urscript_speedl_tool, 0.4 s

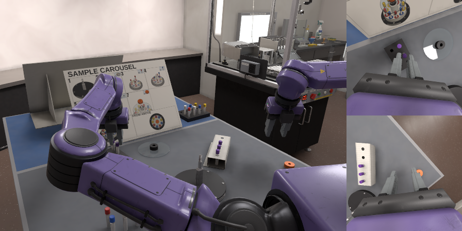R 329 388 803, 1 94 34, 100 0 -3, 39. L -184 436 825, -1 94 33, 100 0 5, 19. Base. Camera 511, 0 39 92, 100 -1 0

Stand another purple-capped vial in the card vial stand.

speedl(in_tool([0.000, 0.000, 0.000, 0.00, 0.00, 0.00]), a=5) # right
rq_move(150) # right
speedl(in_tool([0.001, 0.000, 0.025, 0.00, 0.00, 0.00]), a=5) # left
rq_move(204) # left
set_base([0.000, 0.000, 0.000])
